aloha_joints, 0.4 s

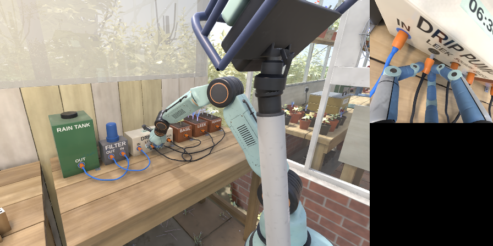R joints -2 19 94 -37 25 133, 633 -36 53, 56 -22 -80, -23 -97 11, 7, tips 0 -24 145, 7 2 147, -3 2 146. Torso joints 134. Base. Camera -129 603 527, 61 -72 -32, -76 -65 1
[-0.041, 0.335, 1.646, -0.650, 0.433, 2.323, 0.05, 0.000, -0.024, 0.145, 0.007, 0.002, 0.147, -0.003, 0.002, 0.146, 0.134, 0.000, 0.000, 0.000]

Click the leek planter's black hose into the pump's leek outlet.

[-0.034, 0.365, 1.595, -0.618, 0.445, 2.284, 0.19, 0.000, 0.000, 0.133, -0.027, -0.016, 0.116, 0.029, -0.017, 0.116, 0.134, 0.000, 0.000, 0.000]
